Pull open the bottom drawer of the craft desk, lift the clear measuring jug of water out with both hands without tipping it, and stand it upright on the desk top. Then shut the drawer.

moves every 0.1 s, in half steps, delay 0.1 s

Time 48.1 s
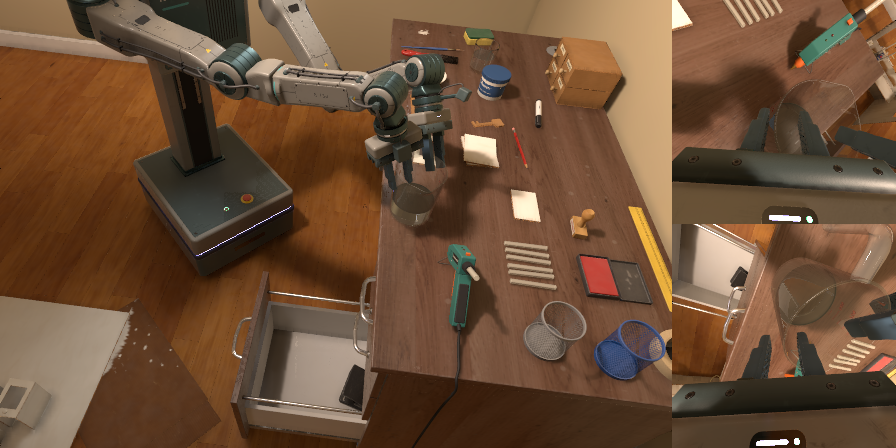C550 R548682429529595486588480543029e453648478 L569681442521576438430468437033e511694532

R494486501 L496484502
R494486501 L496484500
R494486501e499484498 L497486499e501486497
R494486501 L497486499e499486498
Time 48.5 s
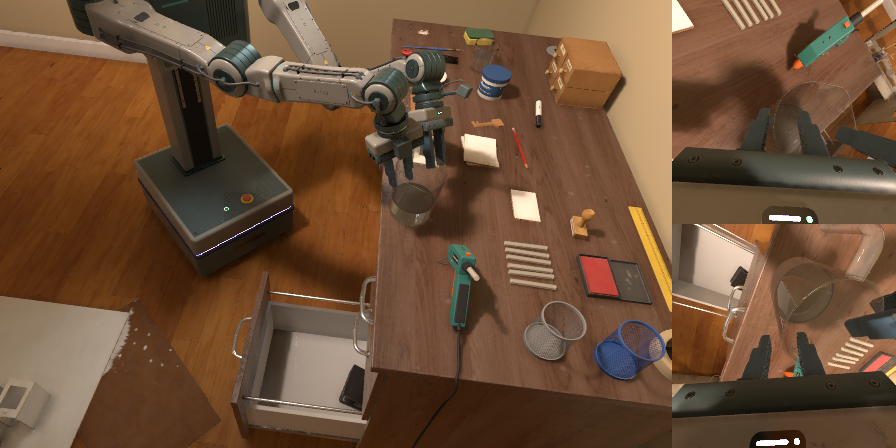C550 R548680429529595486588480543029e453647478 L569679442521576438430468437033e511693532

R495486503 L497486499e500486500
R495488503 L496486502e500488500
R495488503 L496486502
R494488501 L496488502
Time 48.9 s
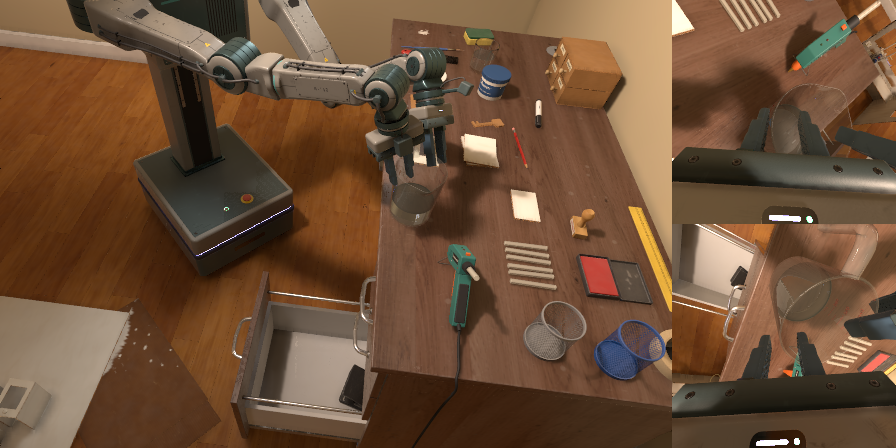C550 R548678429529595486588480543029e453645478 L569678442521576438430468437033e511691532

R494490501e499486498 L496488500e501490497
R494490501 L497488499e499488498
R495490503 L497488499
R495490503 L497490499
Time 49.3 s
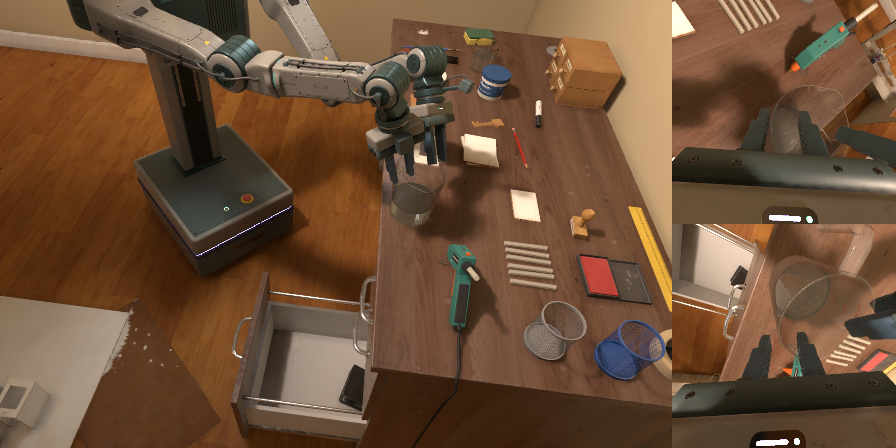C550 R548677429529595486588480543029e453644478 L569676442521576438430468437033e511689532

R495492503 L496492500
R496492500 L497492499
R494492501e499488498 L496492500e500492500
R494492501 L496492502
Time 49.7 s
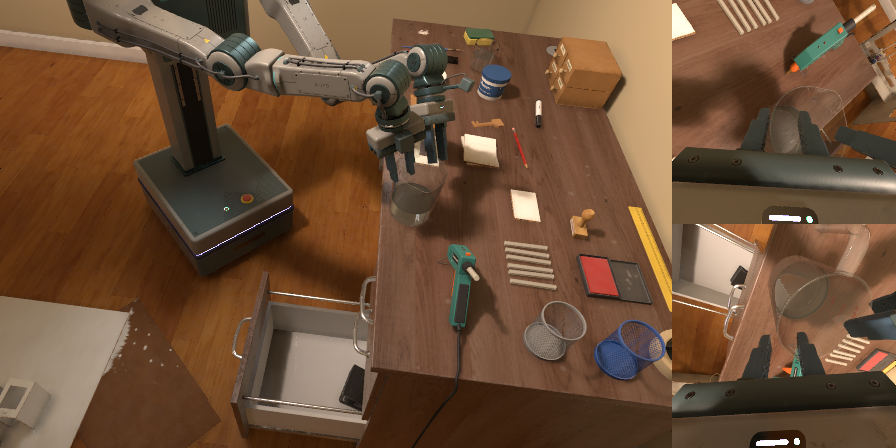C550 R548676429529595486588480543029e453642478 L569676442521576438430468437033e511689532

L496492502
R495496503
R495496503 L497494499
hold
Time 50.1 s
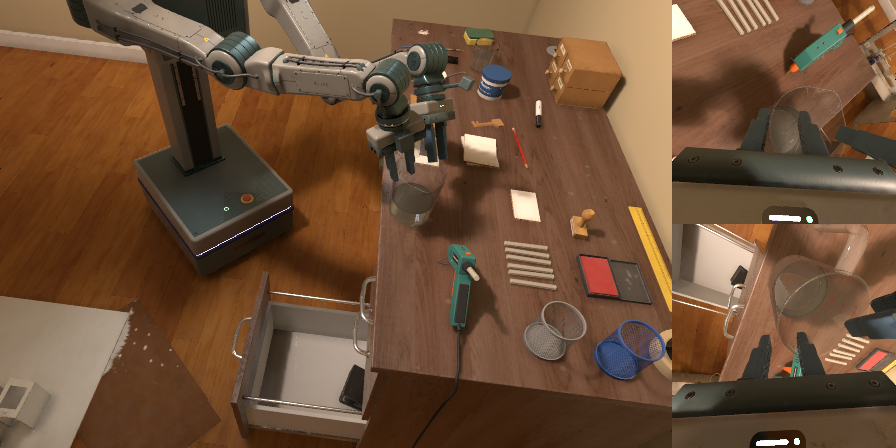C550 R548676429529595486588480543029e453642478 L569675442521576438430468437033e511688532

hold
hold
hold
R494492501503498496500 L496492502
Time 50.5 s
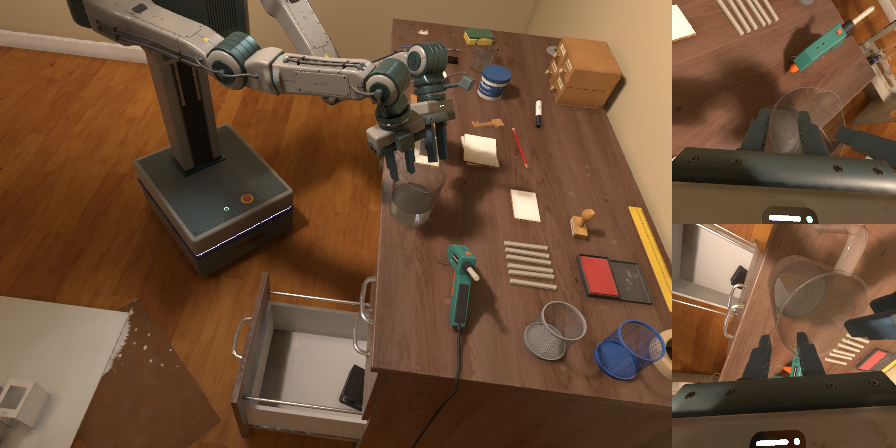C550 R548675429529595486588480543029e453642478 L569675442521576438430468437033e511688532

R494484501506498494496 L496488502500498500500
R486476496510496490500 L496482502498498501500
R477470492514494488492 L494476501499496503500
R460472485513492486500 L489472508497496504500
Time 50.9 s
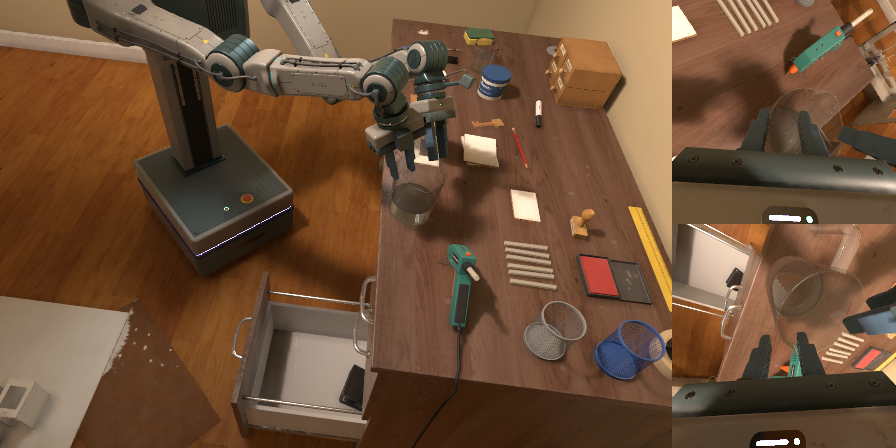C550 R547673429532594490586475544029e453643477 L569673442522575438430467436033e511687531

R443478478510492485488 L483470516496496502500
R424498477508492485500 L473474526
R409518478505494484496 L465476532496498500500
R398542482502494483500 L457480539495498498500
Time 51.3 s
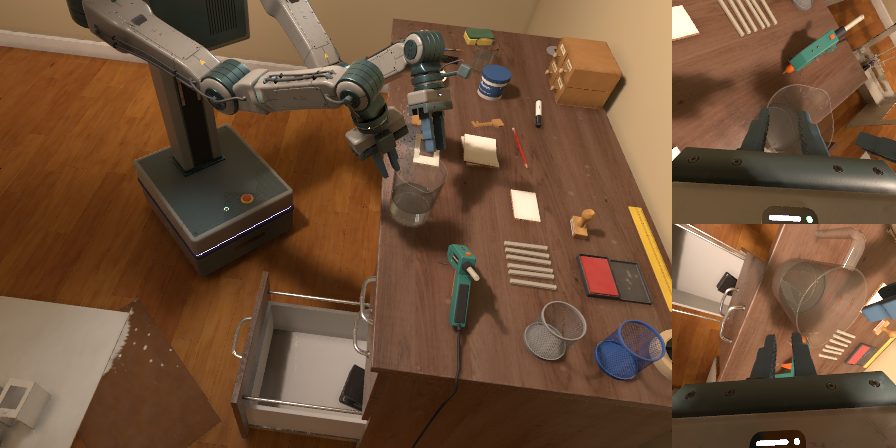C550 R538670425541591497582465546013e449656473 L567669445522575437432466435033e511687532

R391560488500496482496 L452482542495498498500
R390576493497496481500 L449488545495498498500
R394586497495496482500 L448492543
R398594500495496482500 L447500542496500500500
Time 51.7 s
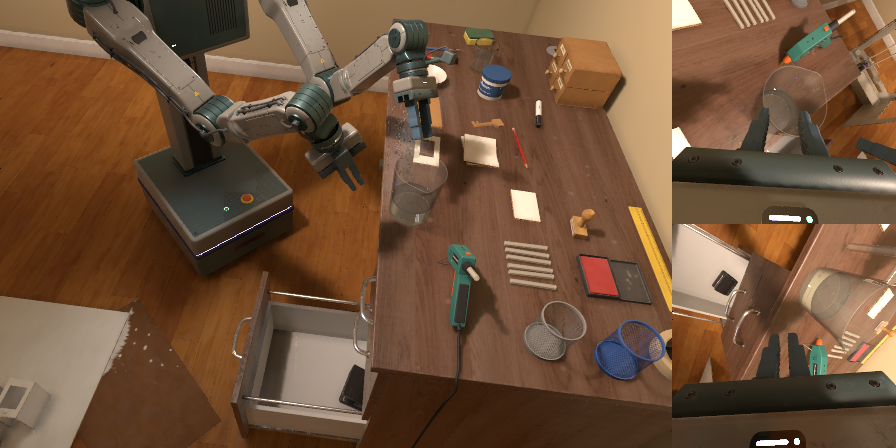C550 R521681423551586498576456548009e440681475 L559667452524572435432464436033e508693534

R401598501496496484491 L446508540494500501500
R402600503496498484500 L446514538494500501500
R404598503494498485500 L446520535494500501500
R404598506492498486500 L446524531495500503500
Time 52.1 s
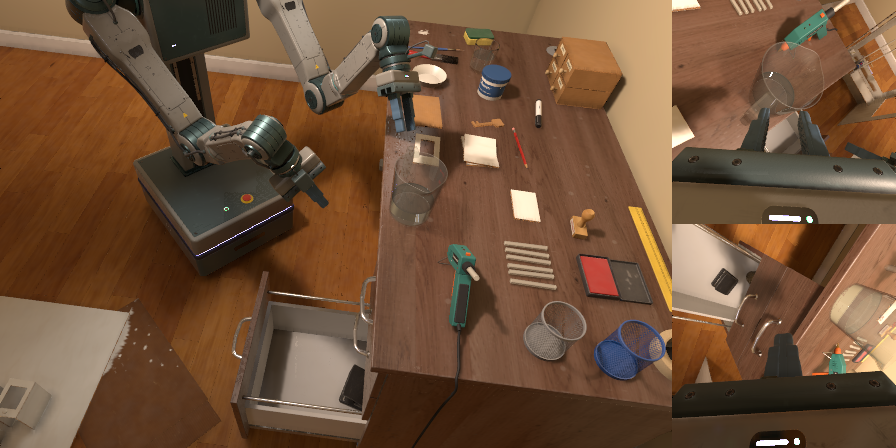C550 R504697423559581497571450551000e426703479 L550668459524570433433462437033e503701537

R404596506492498486500 L447530528495500503500
R402596507492498486500 L448534526
R400592508492498486500 L450538525496500502500
R398590509492498486500 L450538525495500503500
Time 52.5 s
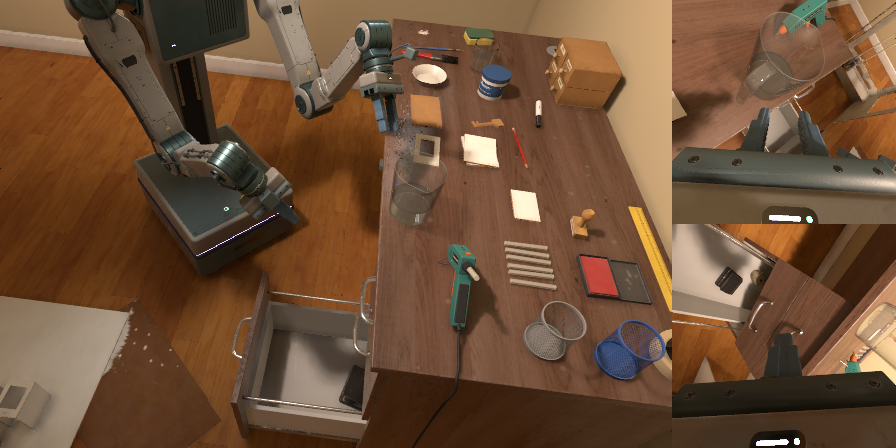C550 R488714424566575494566447554000e407720485 L541674463523568431433459438033e496709541

R397588512492498486500 L451540524495500503500
R397588514492498486500 L451540524495500503500
R395586515493498488500 L451540524496500505500
R395586515492498489500 L451540524496500505500
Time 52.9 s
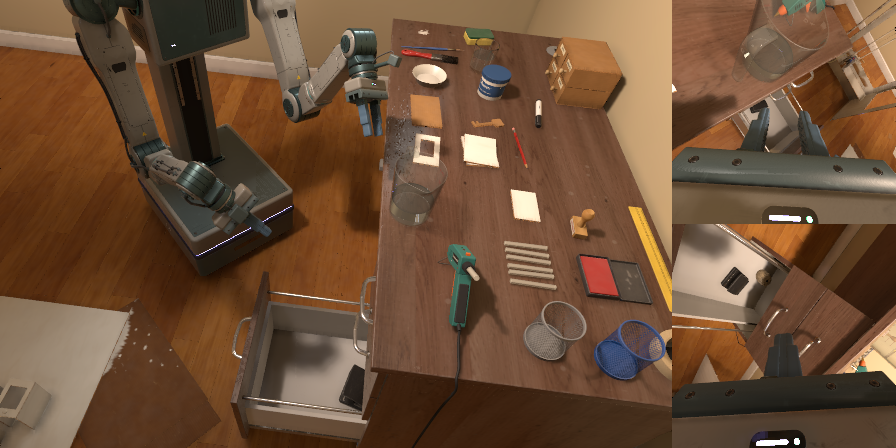C550 R471729425572569491561444557000e383731491 L533681467522566428434456439033e487716545

R396582517492498489500 L452538525496500505500
R405576517493500490500 L456534524496500505500
R415566516494500489500 L460528523
R436550512 L469520519496500502500
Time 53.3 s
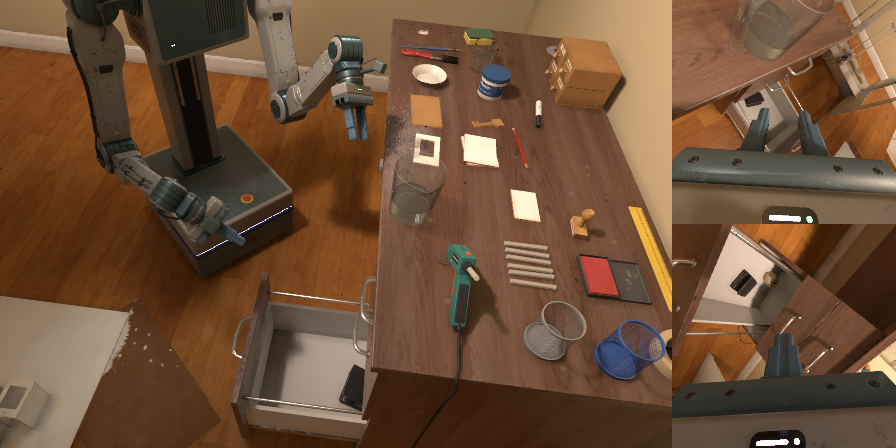C550 R454743428576564489557443560000e357735498 L525687471520565427435453440033e476723549

R455534508497500495500 L480514513
R475516504 L489506508
hold
hold
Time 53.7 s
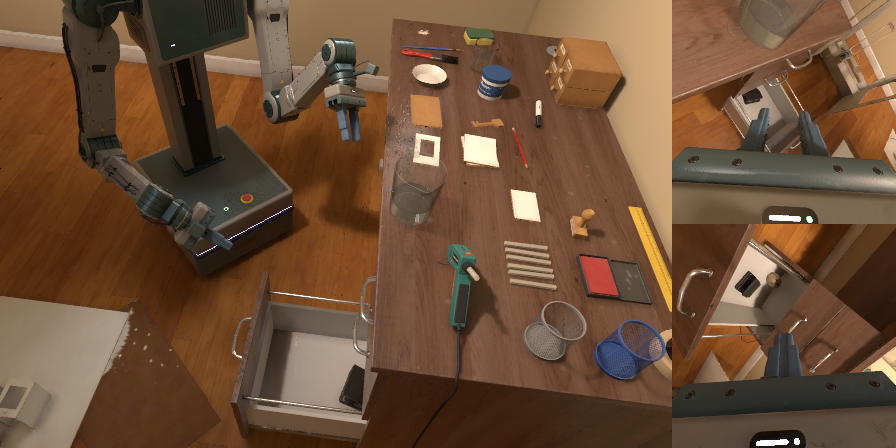C550 R446749429578561488555442561000e344735501 L522690473520564426435452441033e470725552

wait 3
R501498502 L501498502
hold
hold
R501498502 L501500502
R501504502e504508503 L501506502e504508503
R501514502e504518503 L501516502e504516503
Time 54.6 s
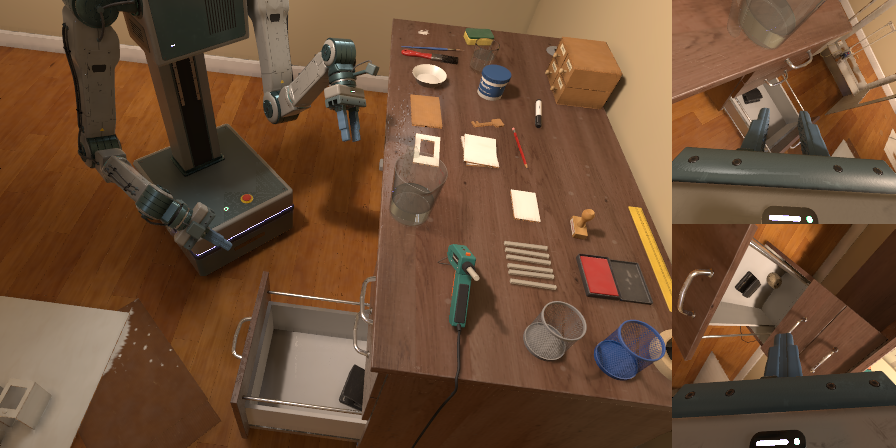C550 R446749429578562488555442561000e344735501 L522690473520564426435452441033e470726552

R501526502e503530501 L501526502e504528500
R500538500e503540501 L499536503e504540500
R500548500e503548501 L499546503e503548501
R500556500e502552504 L499556503e498554505
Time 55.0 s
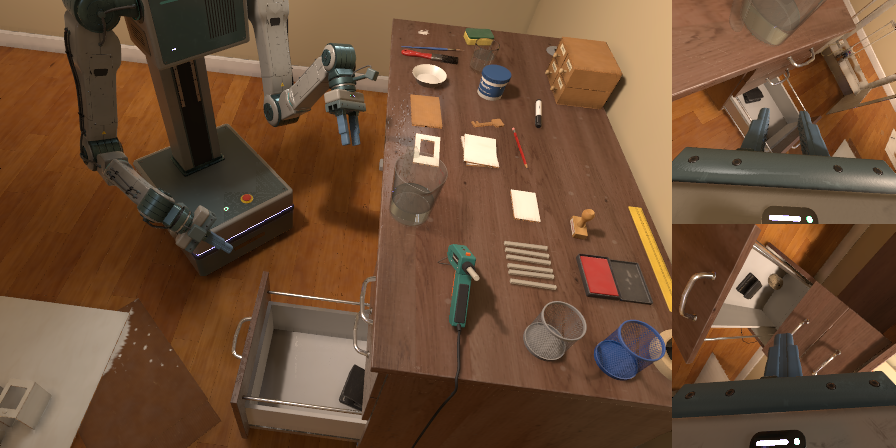C550 R447754429578562488555442561000e344739501 L522694473520564426435452441033e471729552

R499558503e502554504 L501560502e497556506
R499558503e502554504 L501560502e498556505
R499554503e501554502 L499554503e501554502
R500550500e503554501 L499552503e502554499
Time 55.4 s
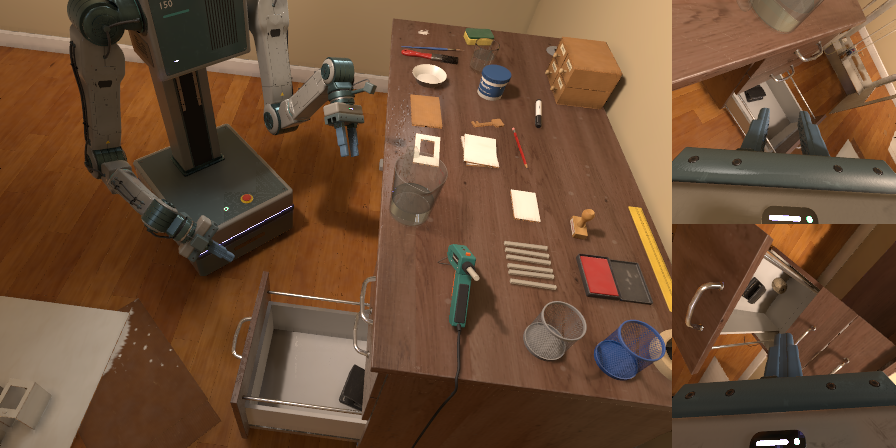C550 R447764429578562488555442561000e344747501 L522704473520564426435452441033e470739553

R500550500e503554501 L499550503e502554499
R500550500e503554501 L498552501e502554499
R500552500e501554502 L498554501e501554502
R500550500e501554502 L500552500e502554499
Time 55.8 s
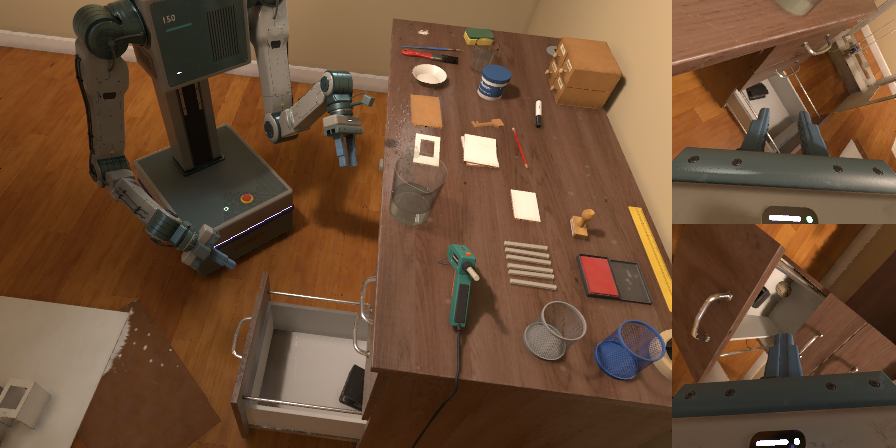C550 R447773429578562488555442561000e344756501 L522714473520564426435452441033e470748553

R499548503e501554502 L501550502e504552498
R499550503e501554502 L501550502e504552500
R499550503e501554502 L499550503e503552501
R500552500e503554501 L499552503e501554502
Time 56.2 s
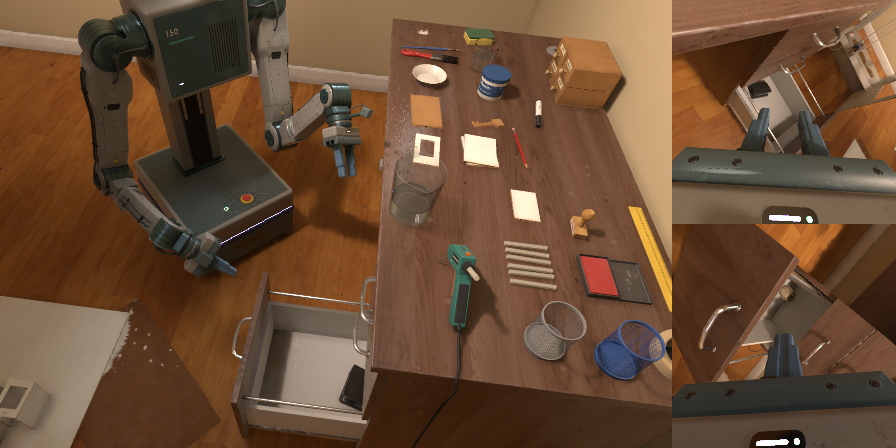C550 R447782429578562488555442561000e344766502 L522723473520564426435452441033e470757553

R500550500e503554501 L499550503e502552499
R500552500e503554501 L498552501e502554499
R500552500e501554502 L500552500e502554499
R500550500e503554501 L500550500e502552499
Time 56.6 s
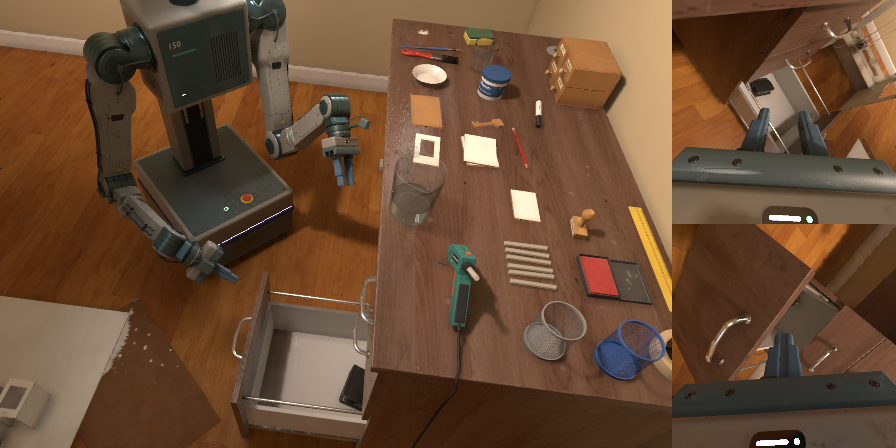C550 R447791429578562488555442561000e344775501 L522732473520564426435452441033e470766553

R500548500e501554502 L501550502e503552501
R501548502e501554502 L499548503e503552501
R499550503e501554502 L499550503e503554501
R499552503e501554502 L499552503e502554499
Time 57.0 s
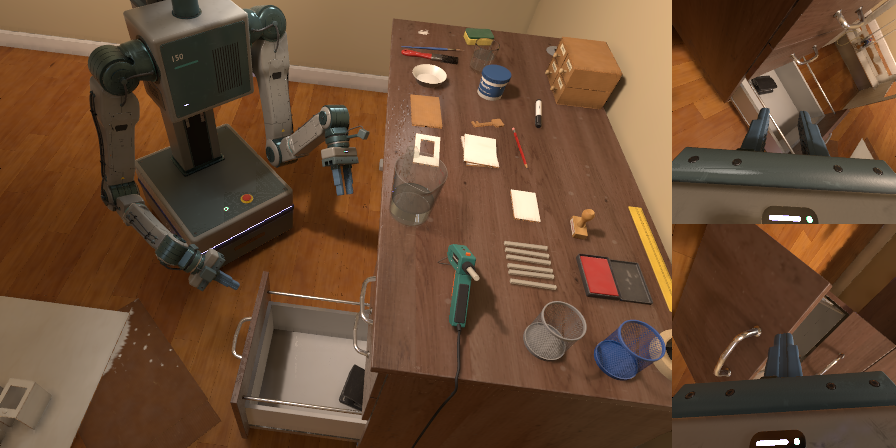C550 R447800429578562488555442561000e344783501 L522741473520564426435452441033e470775553

R498550501e500554500 L500550500e502554499
R500550500e502554499 L500550500e502552499
R500548500e502554499 L500548500e502552499
R500548500e502554499 L499548503e504552498
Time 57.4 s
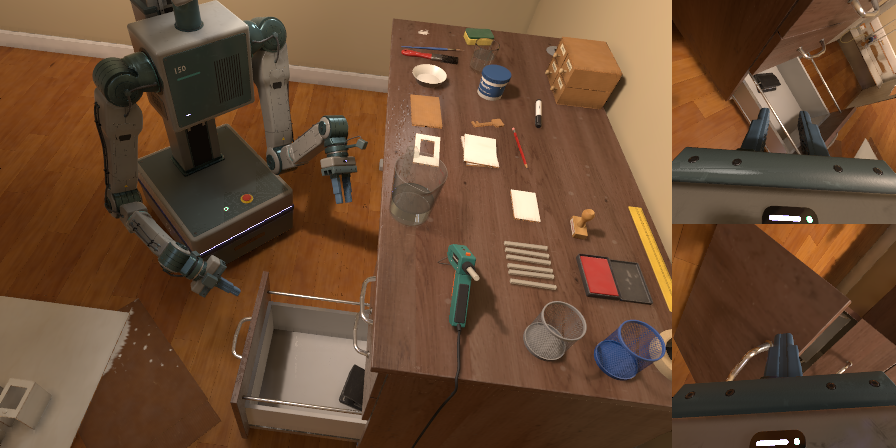C550 R446809429578562488555442561000e344793501 L522750473520564426435452441033e470784553

R500542500e501554497 L499544503e506550494
R500534500e501548497 L499534503e508544494
R500522500e502534499 L500524500e506530494
R501512502e502518499 Le504516498
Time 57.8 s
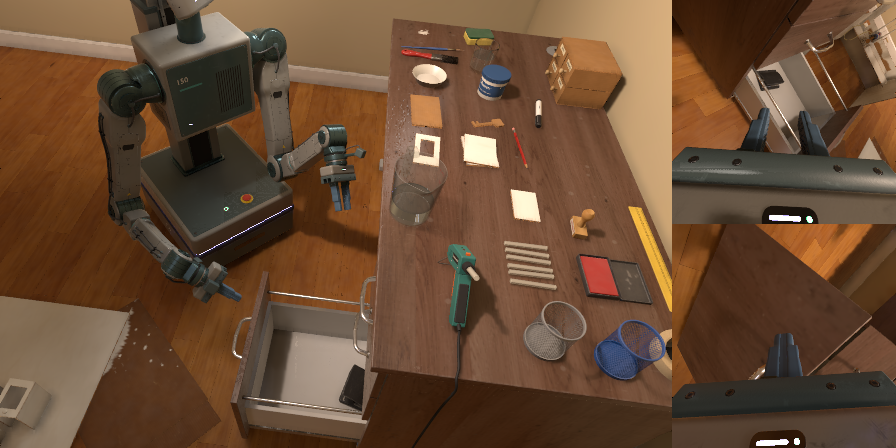C550 R447817429578562488555442560000e344802501 L522758473520564426435452441033e470793553

hold
hold
hold
R507498501
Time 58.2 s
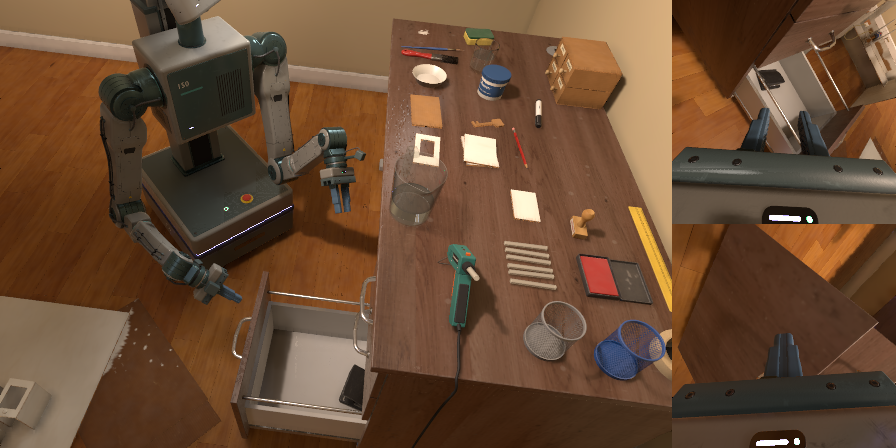C550 R447818429578562488555442561000e344804501 L522759473520564426435452441033e471795552

R517498498
R537498496
R551500493
R569500493
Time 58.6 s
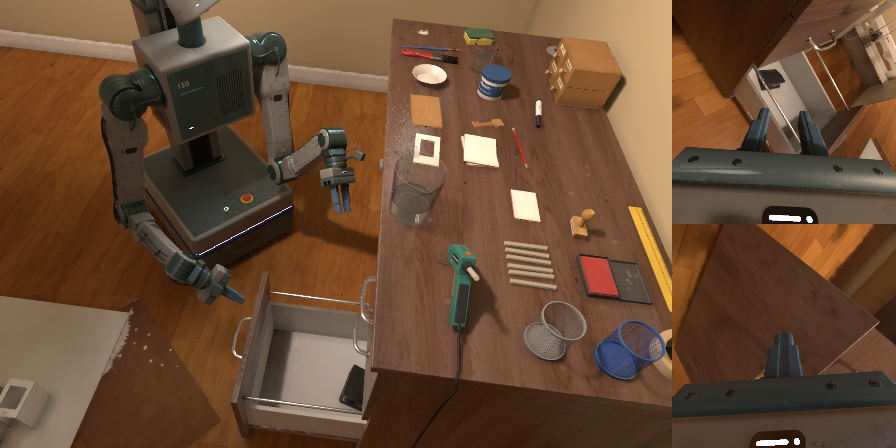C550 R450819429578561488555442561000e347804501 L522759473520564426435452441033e471795552

R581498491
R593498491
R599498490
R614498489
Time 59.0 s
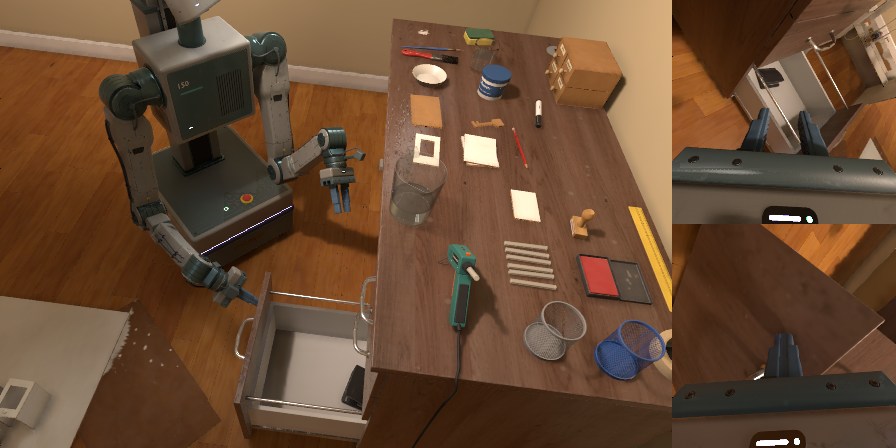C550 R463819427578562488555443560000e362805501 L522759473520564426435452441033e471795552

R620498488499502498500 L501500502
R622498487
R622498487
R622498487500500500500
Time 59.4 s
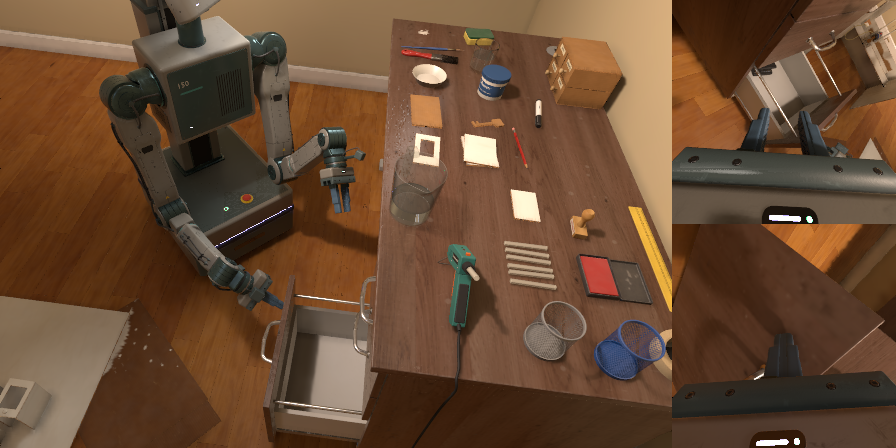C550 R482819425578562487556443560000e381803501 L522759473520564426436452441033e471795552

R622498487 L500498500
R622498487
R622498487
R621498485
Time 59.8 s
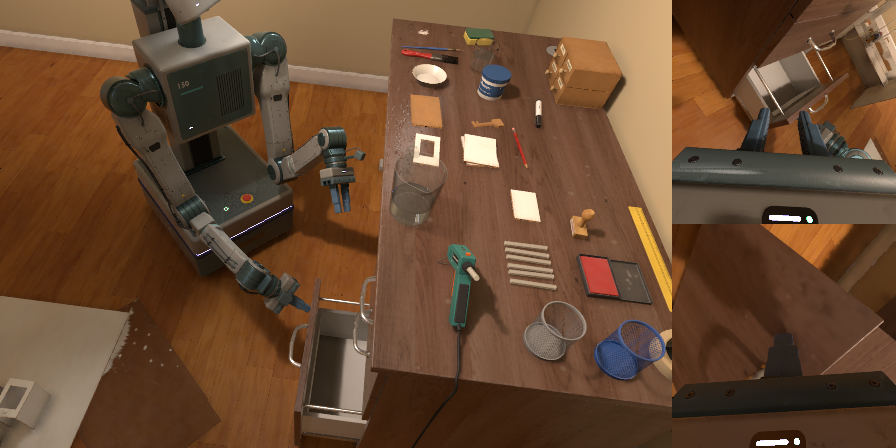C550 R503819423577562488556443560000e399797498 L522759473520564426435452441033e470795552

R620498486
R620498486499500498500
R618498487
R607498488
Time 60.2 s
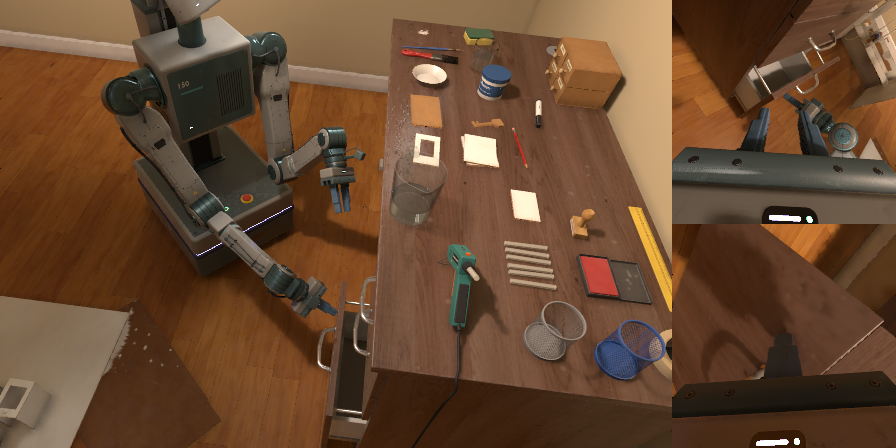C550 R523819421578562488555443561000e414788492 L522759473520564426435452441033e470795552

R592498490
R567498494
R546498496
R524498498
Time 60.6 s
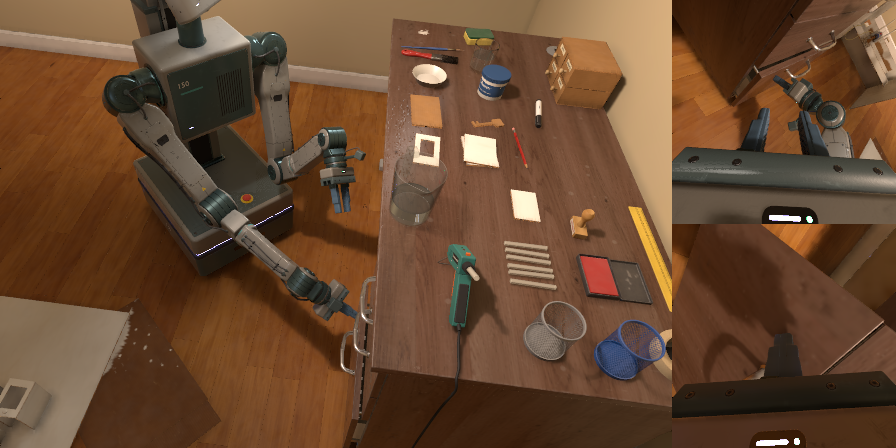C550 R538819420578562487555443561000e426775485 L522759473520564426435452441033e470795552

hold
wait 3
R509498500
R513498500
R517498498
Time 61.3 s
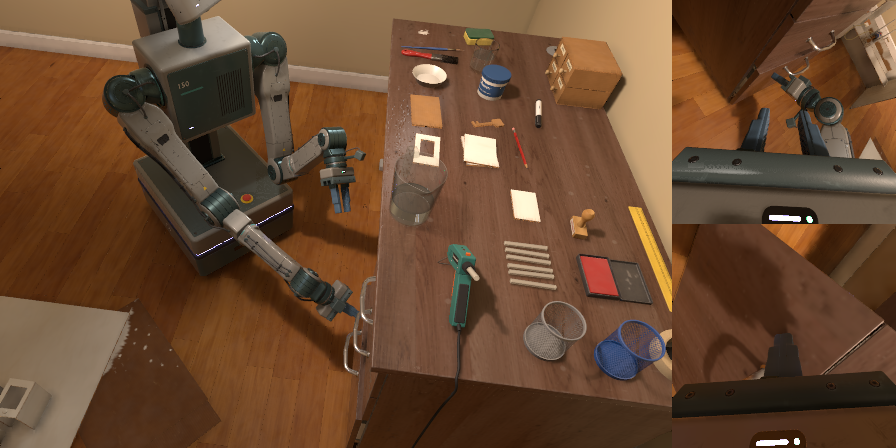C550 R540819419578562487555443561000e428773483 L522759473520564426435452441033e471795552

R517498498
R515498499
R515498499
R517498498
